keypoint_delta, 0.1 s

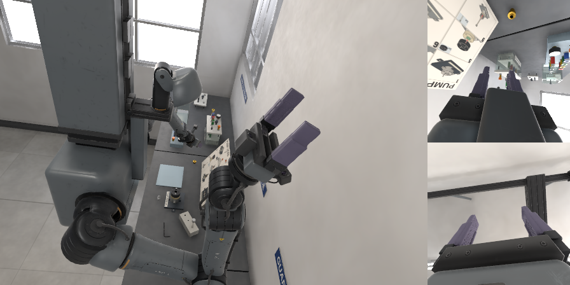R 175 208 366, 38 -92 0, 4 1 100, 94. L 94 1183 1454, 42 69 58, -81 0 59, 40. Base. Camera 1398, 11 62 78, 99 -17 0

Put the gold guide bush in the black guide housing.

R500500499500500501499500501 L499501499501500499501500499 B519515510
